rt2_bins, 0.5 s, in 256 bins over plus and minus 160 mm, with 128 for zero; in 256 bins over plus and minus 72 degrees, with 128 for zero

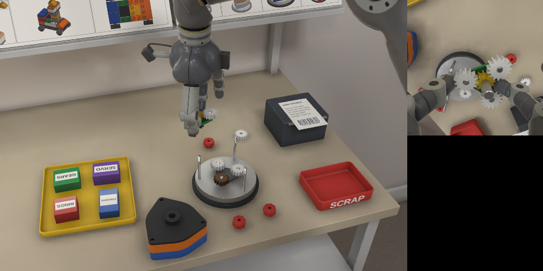R 634 271 964, 3 -2 -100, 93 -37 4, 51, tips 0 -39 176, 30 94 176, 0 35 178, -30 95 176. Base. Camera -134 397 1514, 78 -14 -61, -18 -98 0

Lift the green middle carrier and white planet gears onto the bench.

0 177 168 116 128 128 146 194 128 128 128 128 128 128 128 128 128 128 128 128 128 128 128
